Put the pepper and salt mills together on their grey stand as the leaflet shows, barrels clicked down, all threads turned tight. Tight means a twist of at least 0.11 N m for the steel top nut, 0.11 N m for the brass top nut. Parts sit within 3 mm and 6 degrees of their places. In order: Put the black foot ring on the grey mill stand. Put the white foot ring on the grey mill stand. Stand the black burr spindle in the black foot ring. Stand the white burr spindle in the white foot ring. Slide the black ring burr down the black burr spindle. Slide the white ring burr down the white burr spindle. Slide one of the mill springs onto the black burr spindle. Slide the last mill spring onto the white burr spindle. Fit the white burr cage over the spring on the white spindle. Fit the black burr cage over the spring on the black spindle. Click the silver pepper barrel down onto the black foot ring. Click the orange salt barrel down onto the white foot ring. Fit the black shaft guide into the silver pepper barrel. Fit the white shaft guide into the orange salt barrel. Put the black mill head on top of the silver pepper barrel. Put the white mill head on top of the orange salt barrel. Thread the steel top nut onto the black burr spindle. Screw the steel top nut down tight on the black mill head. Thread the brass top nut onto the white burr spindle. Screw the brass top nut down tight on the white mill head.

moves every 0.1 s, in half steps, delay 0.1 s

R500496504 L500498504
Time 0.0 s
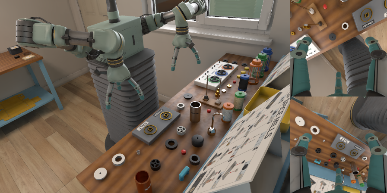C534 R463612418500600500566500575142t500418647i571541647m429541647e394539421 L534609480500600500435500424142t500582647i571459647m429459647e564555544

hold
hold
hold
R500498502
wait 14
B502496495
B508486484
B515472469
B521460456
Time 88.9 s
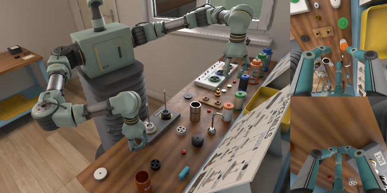C534 R473657389500600500533500594007t500488646i510506646m490505646e402599381 L584611444500600500594500465047t500532647i527484647m472484647e567562512

R519366536500470500500
R529370551500468500500e548416507
R535376561500466500500e558424513
R545386573500466500500
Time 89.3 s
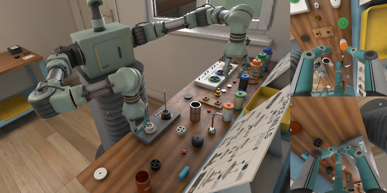C534 R477636395500600500517500599007t500488646i510506646m490505646e407585380 L584611444500600500594500465047t500532647i527484647m472484647e567562512

R550394581500466500500
R556406591500468500500
R560414597500466500500
R564424603500466500500
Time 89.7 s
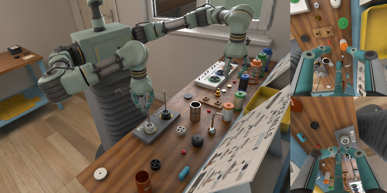C534 R486619408500600500498500600007t500488646i510506646m490505646e418573384 L584611444500600500594500465047t500532647i527484647m472484647e567562512

R566432607500466500500
R568440609500468500500
R568448611502468500500
R566468605502472500500
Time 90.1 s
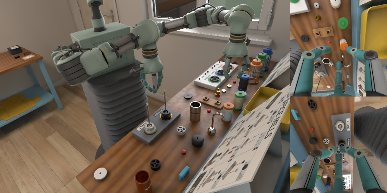C534 R497608425500600500479500598007t500488646i510506646m490505646e434563393 L584611444500600500594500465047t500532647i527484647m472484647e567562512

R560490595502478498500
R543514569500486498500
R525528544
R510530520
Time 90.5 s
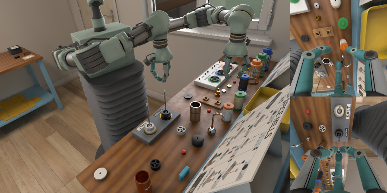C534 R507607440500600500467500595007t500488646i510506646m490505646e447560403 L584611444500600500594500465047t500532647i527484647m472484647e567562511

R502524508
hold
hold
hold
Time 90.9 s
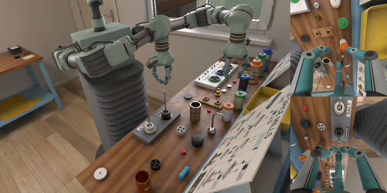C534 R508611441500600500467500594007t500488646i510506646m490505646e449563404 L584611444500600500594500465047t500532647i527484647m472484647e567562511

R496498502
hold
hold
Ri491493494
hold
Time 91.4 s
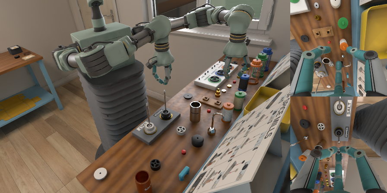C534 R508611441500600500467500594007t500488646i510506646m490505646e449563404 L584611444500600500594500465047t500532647i527484647m472484647e567562512

hold
R494510498498500502500
R492522496496500504500
R492532496
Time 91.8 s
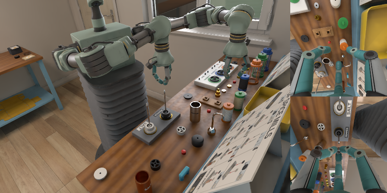C534 R508612441500600500467500594007t500488646i510505646m491505646e449563404 L584611444500600500594500465047t500532647i527484647m472484647e567562511

R494534500
R496530500
R498524500
R498520500e504526498
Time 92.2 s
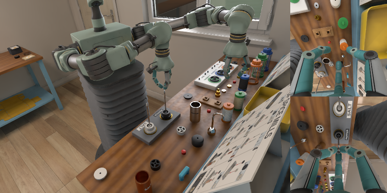C534 R507618441498600499467501594007t500488646i510505646m491505646e450566403 L584611444500600500594500465047t500532647i527484647m472484647e567562511

R496518500
R496512502
Rm509494495
hold
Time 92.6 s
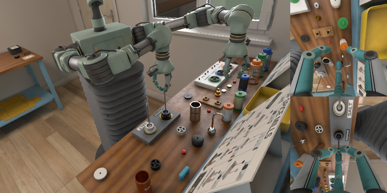C534 R507621440498600499467501594007t500488646i510505646m491505646e450570403 L584611444500600500594500465047t500532647i527484647m472484647e567562511

hold
R496516502502500502500
R496534500508500504500
R498546498520500508500
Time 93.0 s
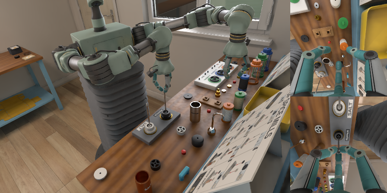C534 R507622441498600499467500594007t500488646i510505646m490505646e450570403 L584611444500600500594500465047t500532647i527484647m472484647e567562511

R498548494530500513500
R500548492540502515500
R500546494542502515500
R500546494544502515500
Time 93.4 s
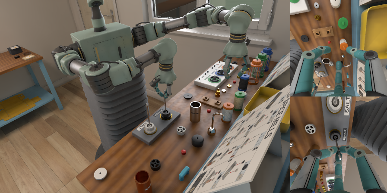C534 R508630440491598516468482593007t500488646i510505646m490505646e449579401 L584611444500600500594500465047t500532647i527484647m472484647e567562511

R498548494544500515500
R498556496538500513500
R498566496530500511500
R496568500518500506500
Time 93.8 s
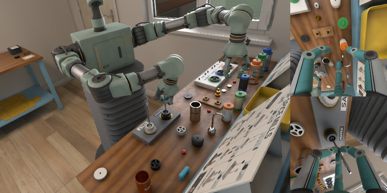C534 R508639440483591538471459586007t500489645i511506647m490505646e449589401 L584611444500600500594500465047t500532647i527484647m472484647e567562512

R496564500
R496552502i488493493
R496540502
R496526502
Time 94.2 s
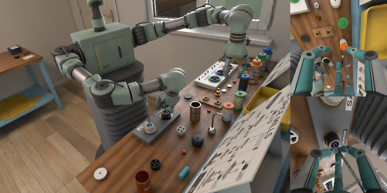C534 R508649440482588543472453584007t500490645i512506647m490505646e449596402 L584611444500600500594500465047t500532647i527484647m472484647e567562512

hold
hold
Rt500506497m510496494
hold
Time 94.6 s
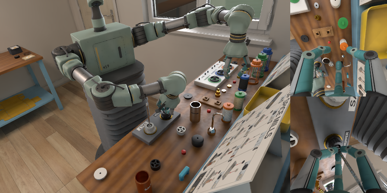C534 R508651440482588543472453584007t500490645i512506647m490505646e449598402 L584611444500600500594500465047t500532647i527484647m472484647e567562512

hold
hold
hold
R496496502
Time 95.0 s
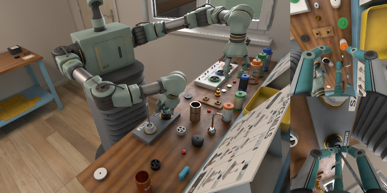C534 R508651440482588543472453584007t500490645i512506647m491505646e449599402 L584611444500600500594500465047t500532647i527484647m472484647e567562512

Rt501505498i487493493m510497495
hold
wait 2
Rt500503499i493496497m505498498
Rt500501500i499500500m501500500
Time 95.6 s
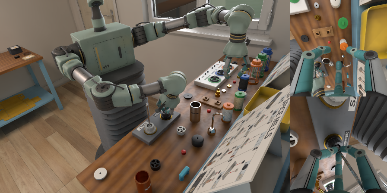C534 R508651440482588543472453584007t500489645i512506647m491505646e449598402 L584611444500600500594500465047t500532647i527484647m472484647e567562512

Rt500498500i501501500m499501500
R496498502t500497500i502501500m498501500
R496498502t500496500i503501499m497502499
Rt500496500i503502499m497502499
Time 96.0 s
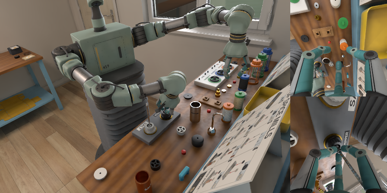C534 R508651440482588543472453584012t500487645i514508648m489506646e449598402 L584611444500600500594500465047t500532647i527484647m472484647e567562512

Rm496502500
Rt500497501
Rm497501501
Rt500498501
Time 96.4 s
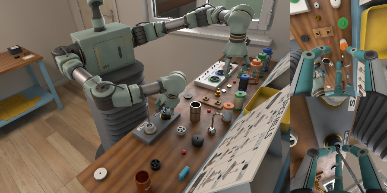C534 R508651440482588543472453584019t500483646i517509647m485509646e449599402 L584611444500600500594500465047t500532647i527484647m472484647e567562512

R498490498
R500476490t500498501
R506454480
R511426468
R511400464
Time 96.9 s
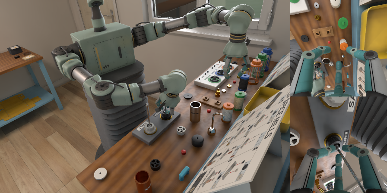C534 R508648438482588543472453584021t500481647i517509647m484509647e449596402 L584611444500600500594500465047t500532647i527484647m472484647e567562512

R507378464
R489386450498500498500e490422490
R463414423494500496500 Le500510492
R442452397488500494500m500501500
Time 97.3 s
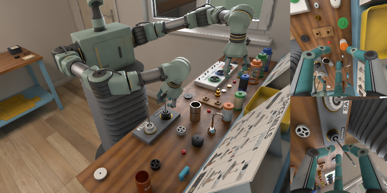C534 R510631432482589543471454584021t500481647i517509647m484509647e450583401 L584611444500600500593500465047t500532647i527484647m472484647e567562512

R428480379484500494500
R426496375482500494500
R424504375482500494500
R426510375482500492500
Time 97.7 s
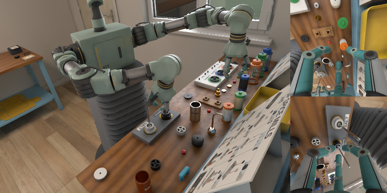C534 R500626414485592536470461587022t500481647i517509647m484510647e438577393 L584611444500600500593500464047t500532647i527484647m472484647e567563511

R424514375480500492500
R424516375480500492500
R424516373480500492500
R426518375480500492500
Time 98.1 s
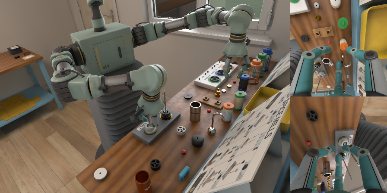C534 R487629390490596525468473591022t500481647i517509647m484510647e421575384 L584611444500600500594500465047t500532647i527484647m472484647e567563512

R426522375482500494500
R426528377480500494500
R428534377480500494500
R428540379480500492500
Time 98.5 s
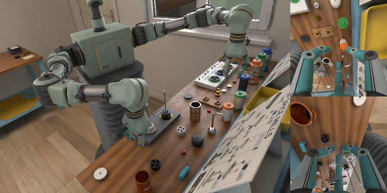C534 R477632372494598516468483593022t500481647i517509647m484510647e412575382 L584611444500600500594500465047t500532647i527484647m472484647e567563512

R430550383480500492500
R434562389482500492500
R442576401484500494500
R453582423488500496500
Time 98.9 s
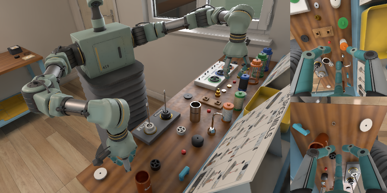C534 R466640352498600506467494594022t500481647i517509647m484510647e403579380 L584611444500600500594500465047t500532647i527484647m472484647e567563512

R467576449
R483560474
R492542490
R496524500
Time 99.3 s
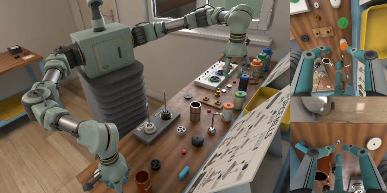C534 R460653341500600501467499594022t500481647i517509647m484510647e401586379 L584611444500600500594500465047t500532647i527484647m472484647e567563512

hold
hold
hold
hold
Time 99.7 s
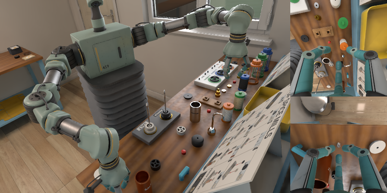C534 R460657341500600500467500594022t500481647i517509647m484510647e401588379 L584611444500600500594500465047t500532647i527484647m472484647e567563512

R498498502
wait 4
R500498502
hold
hold
hold
R498518504498500498500
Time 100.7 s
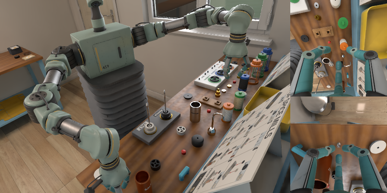C534 R460657341500600500467499594022t500481647i517509647m484510647e401589379 L584611444500600500594500465047t500532647i527484647m472484647e567563512

R500538506
R500548506
R500542504
R498528502
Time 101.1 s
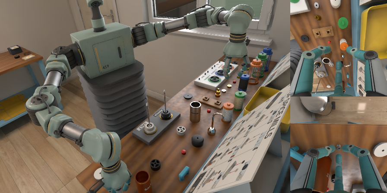C534 R460662341500600500467500594022t500481647i517509647m484510647e401592380 L584611444500600500594500465047t500532647i527484647m472484647e567563512

hold
hold
hold
hold
Rt500505500i495498500m504497500
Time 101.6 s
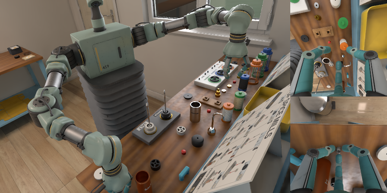C534 R460665341501600500467500594022t500481647i517509647m484510647e401594380 L584611444500600500594500465047t500532647i527484647m472484647e567563512

hold
Rt500506500i495497500m504497500
Rt500505500i495497500m505497500
Rt500505500i495497500m505497500
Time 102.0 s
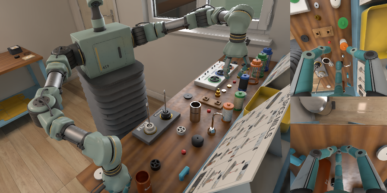C534 R460665341501600500467500594011t500487647i512507647m488507647e401594380 L584611444500600500594500465047t500532647i527484647m472484647e567563512

Rt500501499i499499499m501499499
Rt500504497i495497496m505497496
Rt500507496i490494494m509495494
Rt500509495i488493493m511494493
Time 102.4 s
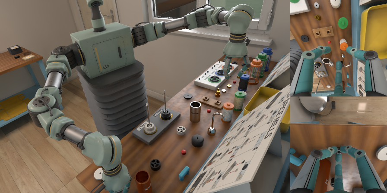C534 R460665341501600500467500594008t500488646i511506647m489506646e401594380 L584611444500600500594500465047t500532647i527484647m472484647e567563512

Rt500509496
R500484504m510495495
R500462508e506490498
R506436524t500508496
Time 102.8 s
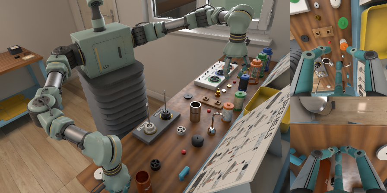C534 R460664341500600500467500594007t500489646i510506646m490505646e401594380 L584611444500600500594500465047t500532647i527484647m472484647e567563512

R515416550
R524406578
R528404597
R532406607
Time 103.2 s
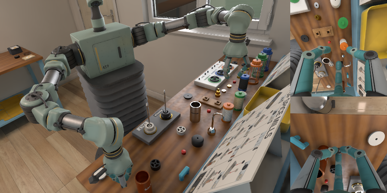C534 R463652349501600499467501594007t500489646i510506646m490505646e399588379 L584611444500600500594500465047t500532647i527484647m472484647e567563512

R534410613
R536414615
R536416617
R538416617
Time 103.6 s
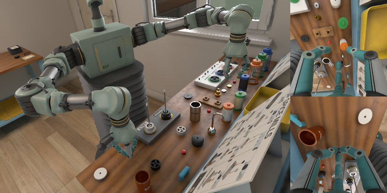C534 R469637367501600499467501594007t500489646i510506646m490505646e399580379 L584611444500600500594500465047t500532647i527484647m472484647e567563512

R536418617
R538420619
R536420619m511496494
R538422621
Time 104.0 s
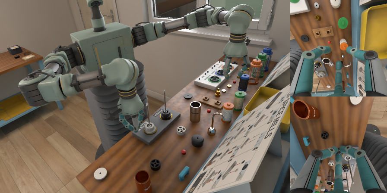C534 R476624386501600499467501594007t500489646i510506646m490506646e405572380 L584611444500600500594500465047t500532647i527484647m472484647e567563512

R538424621
R538432619
R534440615
R528460599
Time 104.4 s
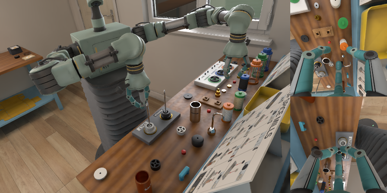C534 R483613405500600499467501594007t500489646i510506646m490506646e415565384 L584611444500600500594500465047t500532647i527484647m472484647e567563512

R521480576
R513500550
R505510528
R500512512
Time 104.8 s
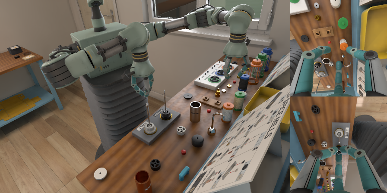C534 R487610417500600499467501594007t500489646i510506646m490506646e424562388 L584611444500600500594500465047t500532647i527484647m472484647e567563511

R498508504
hold
hold
hold
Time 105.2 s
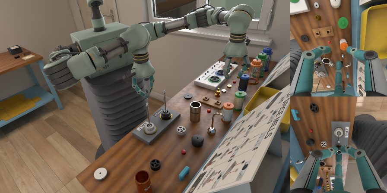C534 R487611418500600500467500594007t500489646i510506646m490506646e425564388 L584611444500600500594500465047t500532647i527484647m472484647e567563511

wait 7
R496498500
hold
hold
R494510498496500502500
R492520496494500504500
R492530496
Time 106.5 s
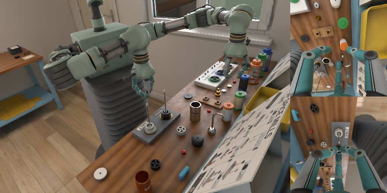C534 R487612418500600499467501594007t500489646i510506646m490506646e425564388 L584611444500600500594500465047t500532647i527484647m472484647e567563511

R496534498
R496532500
R496526500e504530496
R496520500
